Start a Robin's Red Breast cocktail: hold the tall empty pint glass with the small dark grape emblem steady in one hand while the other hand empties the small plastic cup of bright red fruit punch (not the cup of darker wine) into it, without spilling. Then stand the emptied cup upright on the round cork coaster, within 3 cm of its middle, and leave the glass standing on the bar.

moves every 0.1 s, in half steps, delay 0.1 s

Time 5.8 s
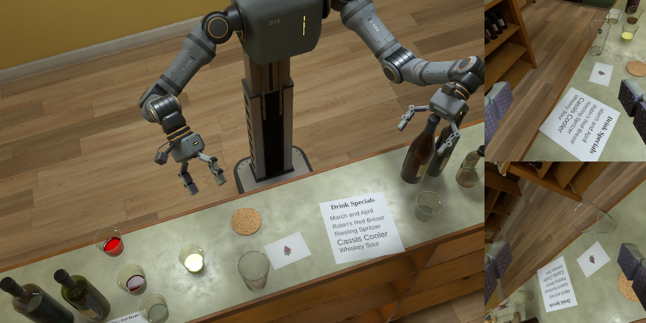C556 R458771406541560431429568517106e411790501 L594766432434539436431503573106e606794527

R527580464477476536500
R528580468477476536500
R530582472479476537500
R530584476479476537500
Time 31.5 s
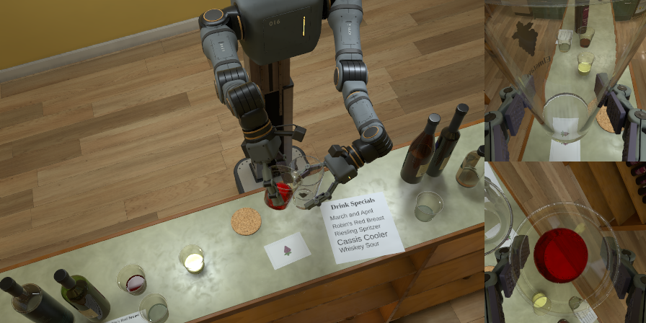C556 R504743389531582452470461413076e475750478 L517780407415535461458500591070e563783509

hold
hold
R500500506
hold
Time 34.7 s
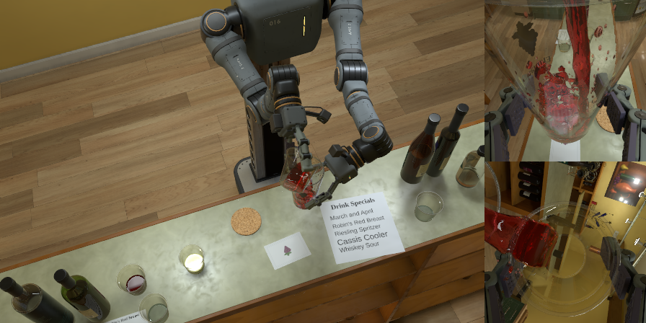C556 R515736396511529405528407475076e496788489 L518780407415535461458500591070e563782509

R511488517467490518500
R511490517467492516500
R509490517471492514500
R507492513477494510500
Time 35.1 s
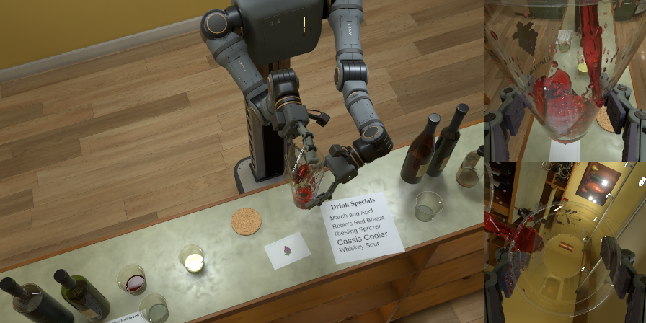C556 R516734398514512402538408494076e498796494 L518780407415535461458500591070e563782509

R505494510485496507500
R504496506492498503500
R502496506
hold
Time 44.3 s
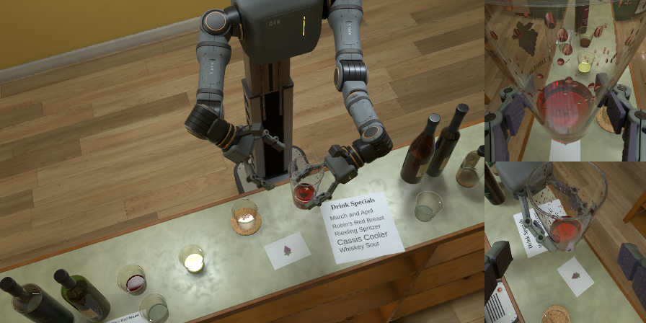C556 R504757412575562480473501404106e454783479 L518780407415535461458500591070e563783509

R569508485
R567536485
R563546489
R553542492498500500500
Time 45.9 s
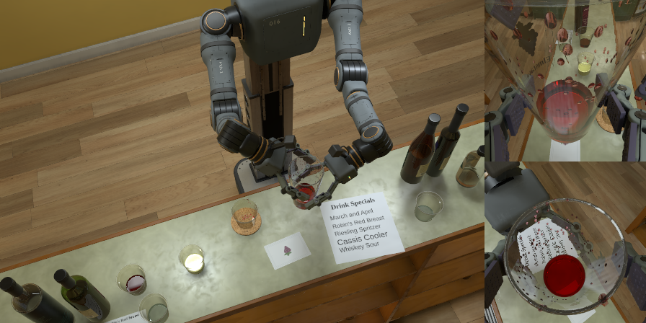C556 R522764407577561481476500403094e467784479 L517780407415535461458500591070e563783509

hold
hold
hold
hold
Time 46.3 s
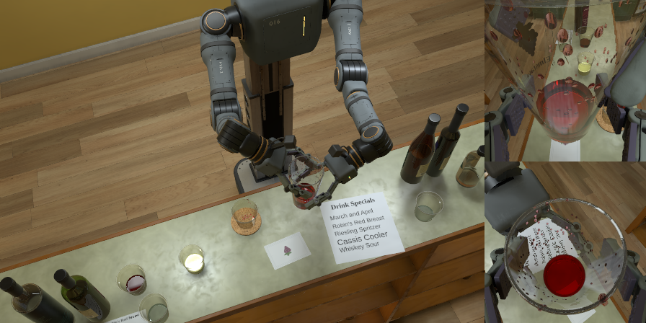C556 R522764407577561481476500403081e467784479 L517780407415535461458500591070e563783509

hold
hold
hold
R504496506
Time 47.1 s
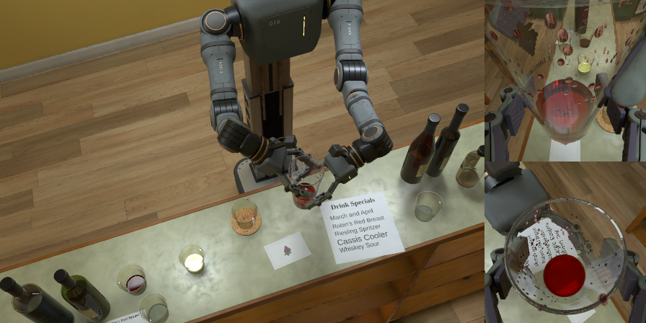C556 R522764407577561481476500403081e467784479 L518780407415535461458500591070e563783509

hold
hold
hold
hold
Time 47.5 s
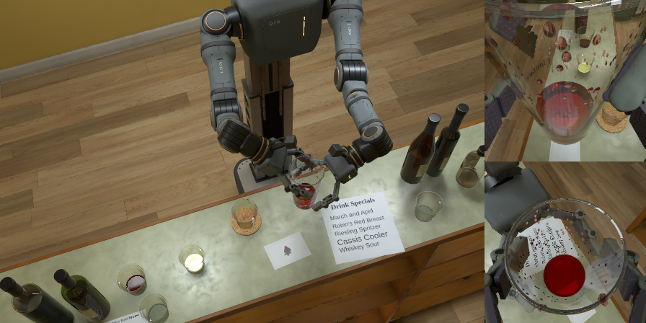C556 R522764407577561481476500403081e467784479 L518780407415535461458500591106e563783509

L505498508
L509494511
L525488518
L544480527
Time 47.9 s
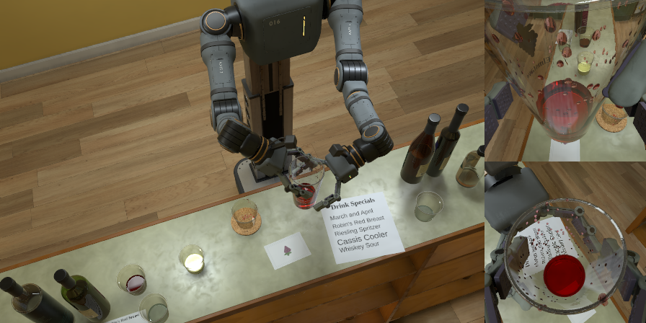C556 R522764407577561481476500403081e467784479 L518780407415535461458500591106e563783509

R500498504500502500500 L565472537
R498502502500504500500 L583466544
R488516493500510500500 L583464544
R475534480500518500500 L571468539500502502500
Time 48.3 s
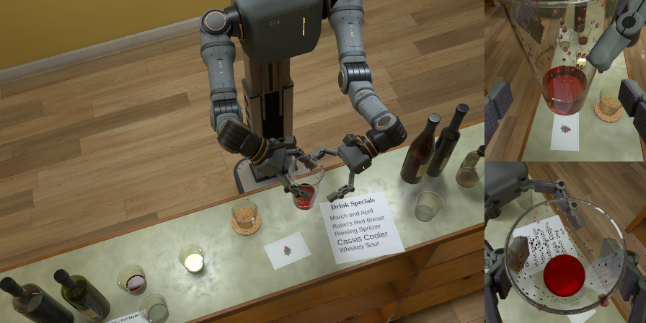C556 R522765407577561480474500403081e467784479 L529776412415535460458500591106e567787510

R459558465500528500500 L550476530
R443578452500536500500
R434592443500542500500
R430598439500546502500
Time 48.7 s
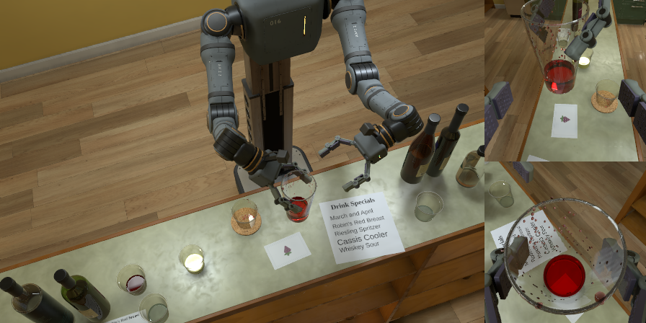C556 R515775400573560468460500409081e463790481 L537772416415535461458500591106e572789511

R430600439500548502500
R430598441500548502500
R432598445498548500500
R432596447498550500500
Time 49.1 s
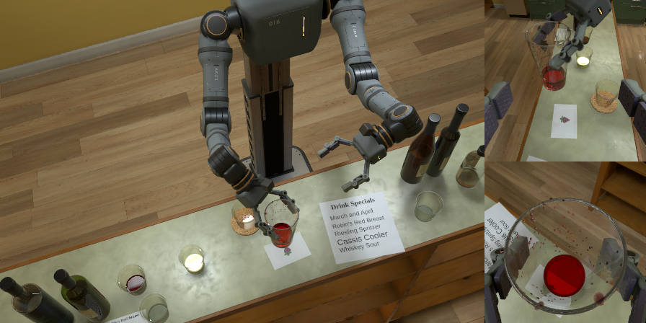C556 R504792389562561450437500422081e458800485 L536773416415535461459500591106e573789511

R430596447500550502500
R430596449500550502500
R433590451500546502500
R441582457500542500500
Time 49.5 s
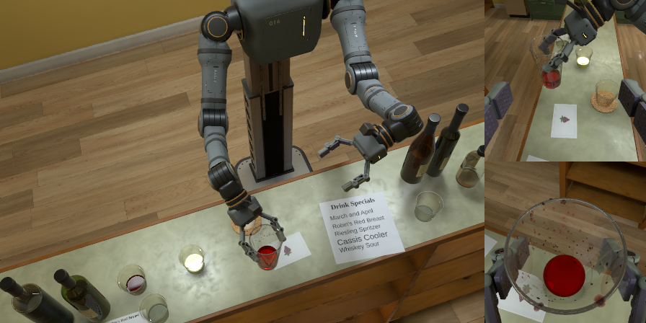C556 R492808379546560435418500443081e454807490 L536772416415535461459500591106e573789511

R454564466500534500500
R467544480500526500500
R481524489500516502500
hold
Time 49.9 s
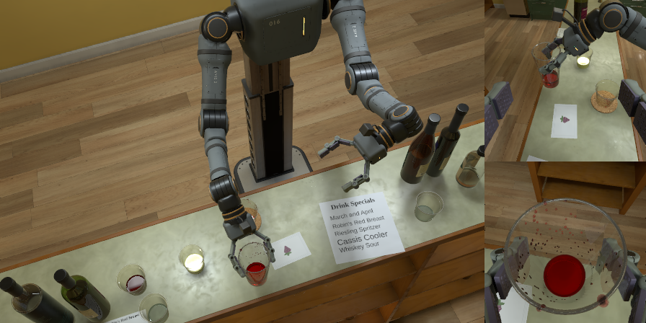C556 R484820373533560427409500459081e454810492 L536773416415535461459500591106e573789511

hold
hold
hold
hold
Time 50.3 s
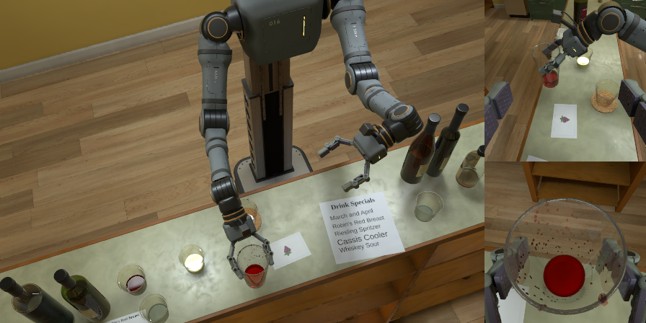C556 R484821372531561427408500461081e455810492 L536773416415535461459500591106e573789511

hold
R502492504
R502490504
hold
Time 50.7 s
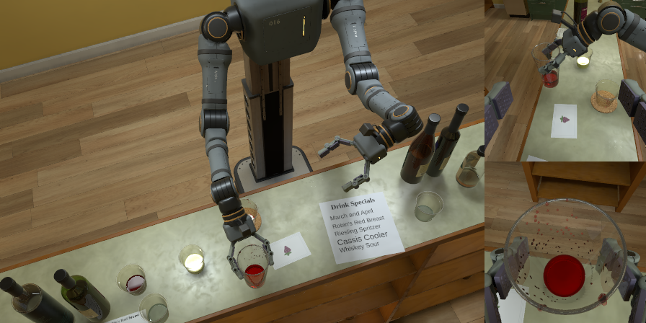C556 R484821372531561427408500461081e455809492 L536773416415535461459500591106e573789511

hold
hold
R500502506
R500510506
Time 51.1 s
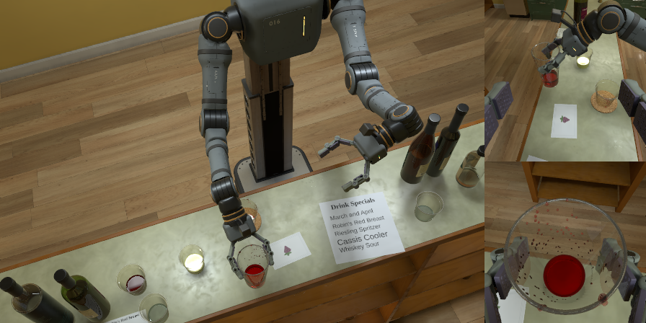C556 R484820372531561427408500461081e455809492 L536773416415535461459500591106e573789511

R499524508
R500536506500500498500
R502544506
R500546506
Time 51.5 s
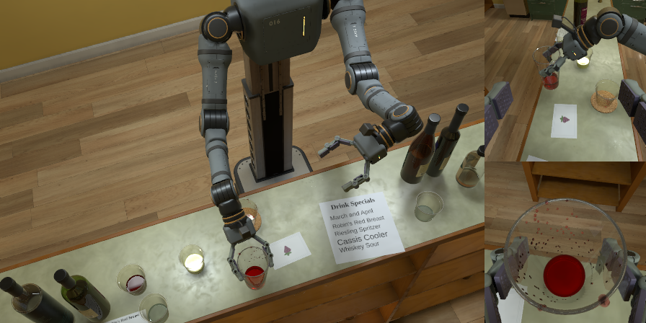C556 R483825372531561427408500461081e455810493 L536772416415535461459500591106e573789511

R501538508
R499526508
R502514506
hold
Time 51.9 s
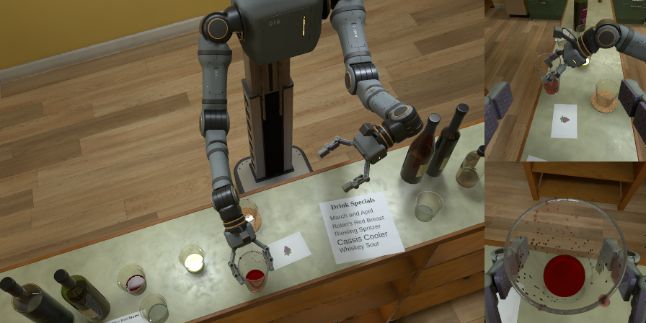C556 R483832372532561427408501461081e455812495 L536773416415535461459500591106e573789511

R502500506
hold
hold
hold
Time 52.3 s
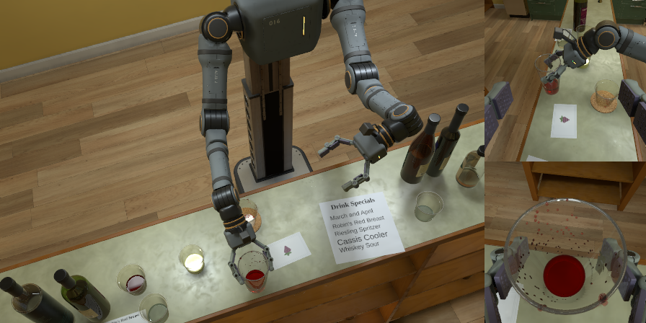C556 R483832373531560427408500461081e455812495 L536772416415535461459500591106e573789511

hold
R502500504500502500524
hold
hold
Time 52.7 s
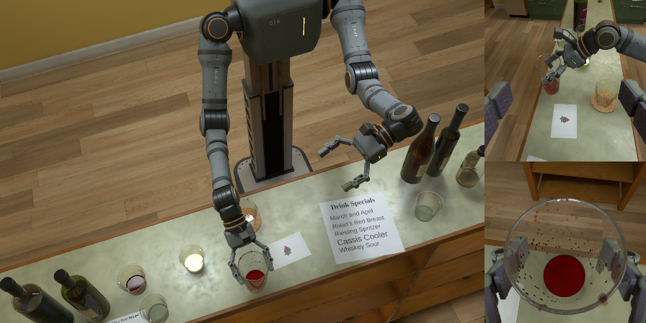C556 R483832373531560427408500461081e455812495 L536772416415535461459500591106e573788511

R502498504500500500500
hold
hold
hold
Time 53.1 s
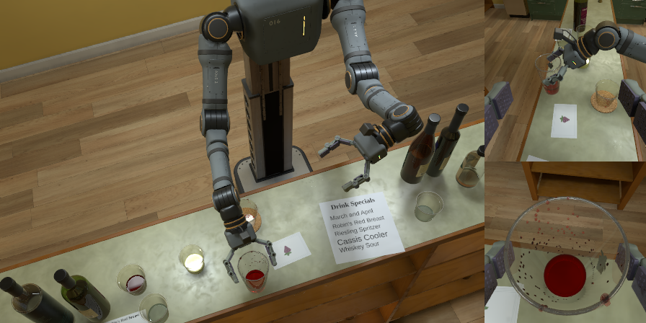C556 R483833373531560427408501461106e455812495 L536772416415535461459500591106e573788511

R499492510
R495486516
R490472531500500502500
R480458549
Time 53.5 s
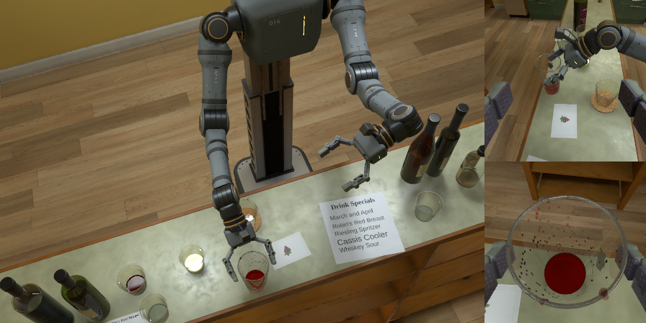C556 R483832374531560427408501461106e454813495 L536773416415535461459500591106e573788511

R473440572
R465428588
R463422593
R465428590
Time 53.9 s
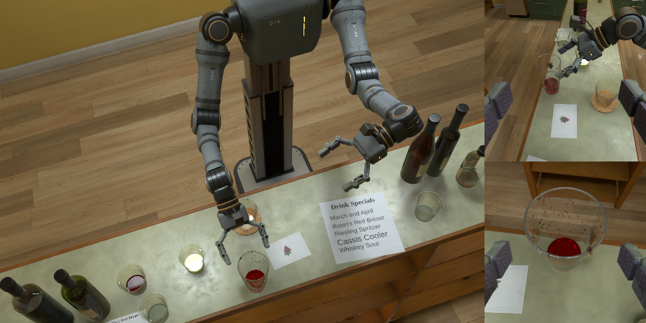C556 R478823385530560426408500462106e447817501 L536772416415535461459500591106e573788511

R473444570
R482460549
R492478527
hold
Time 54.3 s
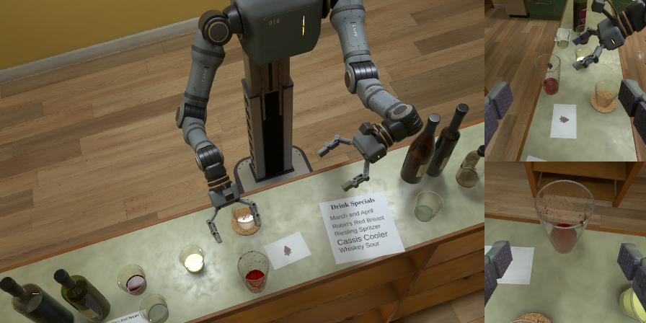C556 R473814396530560426408500462106e435817507 L536772416415535461459500591106e573788511

hold
R502496504
hold
hold
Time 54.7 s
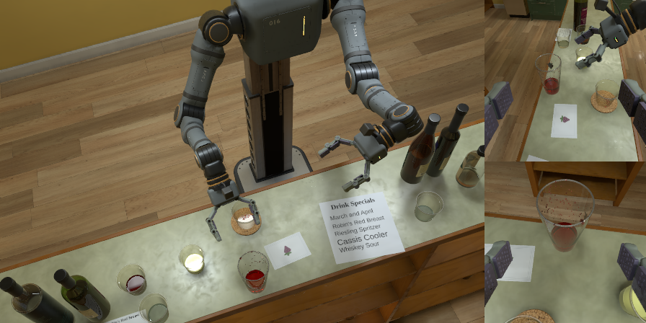C556 R473814396531561427408500461106e433817507 L537772416415535461459500591106e573788511

hold
hold
R502500502
hold
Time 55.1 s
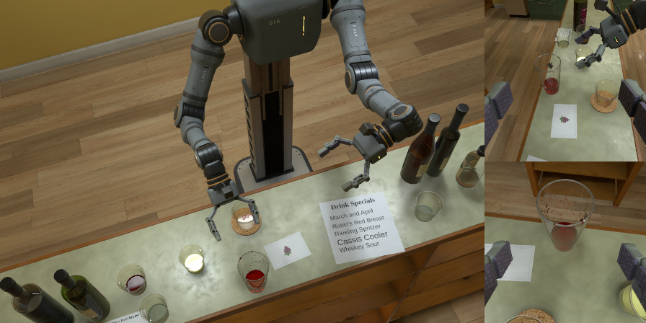C556 R473813396531561427408500461106e433817507 L536772416415535461459500591106e573788511

hold
hold
hold
hold
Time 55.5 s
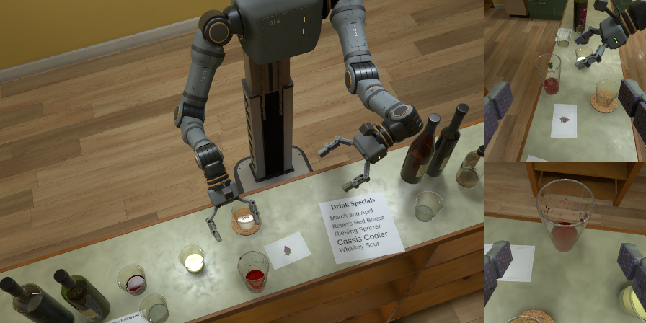C556 R473814396531561427408500461106e433817507 L536772416415535461459500591106e573788511

hold
hold
hold
hold
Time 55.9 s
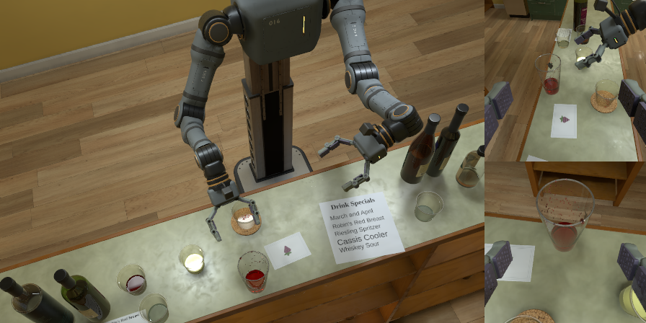C556 R473814396531561427408500461106e433817507 L536772416415535461459500591106e573788511

hold
hold
hold
hold
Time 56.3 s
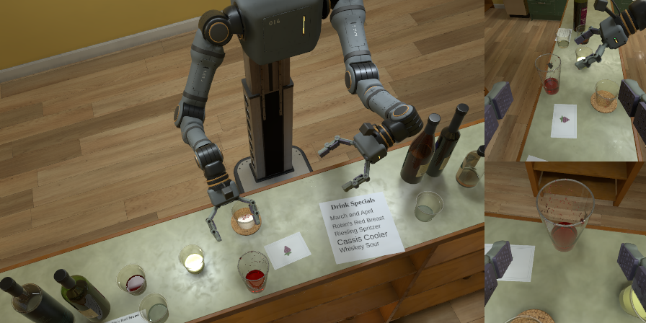C556 R473814396531561427408500461106e433817507 L536772416415535461459500591106e573788511

hold
hold
hold
hold
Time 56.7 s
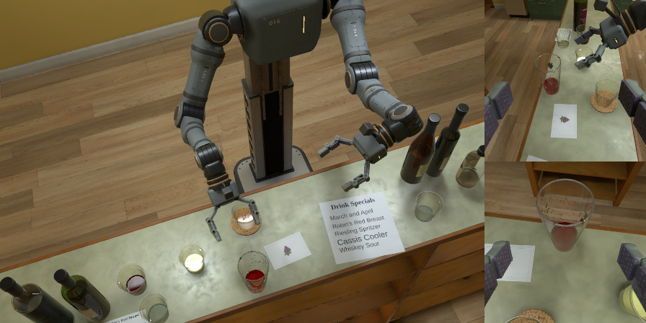C556 R473814396531561427408500461106e433817507 L536772416415535461459500591106e573788511

done
